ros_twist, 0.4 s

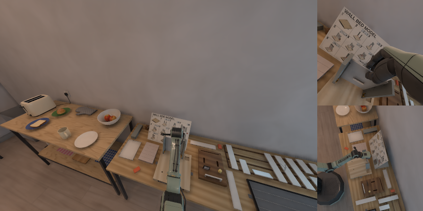R 688 236 223, 5 1 -100, 97 23 5, 0, tips 20 46 148, 31 65 150, 8 66 149, -14 52 67. Base. Head 31 33. Camera 107 46 957, 72 43 -55, 51 -86 0

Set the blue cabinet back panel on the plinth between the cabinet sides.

twist: {linear: {x: -0.001, y: -0.001, z: -0.034}, angular: {x: 0.00, y: 0.00, z: 0.00}}
gripper: {position: 0.000}
thumb: {thumb_x: 0.000, thumb_y: 0.000, thumb_z: 0.000}
index: {index_x: 0.000, index_y: 0.000, index_z: 0.000}
middle: {middle_x: 0.000, middle_y: 0.000, middle_z: 0.000}
ring: {ring_x: 0.000, ring_y: 0.000, ring_z: 0.000}
cmd_vel: {linear: {x: 0.000, y: 0.000}, angular: {z: 0.000}}
head: {pan: 0.00, tilt: 0.00}
